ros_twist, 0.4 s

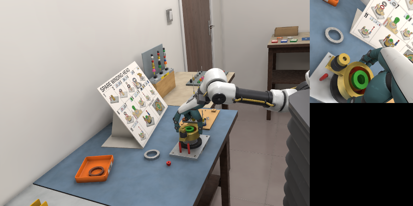R 418 -354 78, 1 -2 -100, 95 -32 1, 72, tips 15 4 125, 24 91 126, 6 91 125, -10 43 56, -22 42 51. Base. Camera 344 560 567, 19 -91 -37, -98 -15 -13

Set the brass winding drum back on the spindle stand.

twist: {linear: {x: -0.002, y: 0.000, z: -0.023}, angular: {x: 0.00, y: 0.00, z: 0.00}}
gripper: {position: 0.057}
thumb: {thumb_x: 0.000, thumb_y: 0.000, thumb_z: 0.000}
index: {index_x: 0.000, index_y: 0.000, index_z: 0.000}
middle: {middle_x: 0.000, middle_y: 0.000, middle_z: 0.000}
ring: {ring_x: 0.000, ring_y: 0.000, ring_z: 0.000}
little: {little_x: 0.000, little_y: 0.000, little_z: 0.000}
cmd_vel: {linear: {x: 0.000, y: 0.000}, angular: {z: 0.000}}
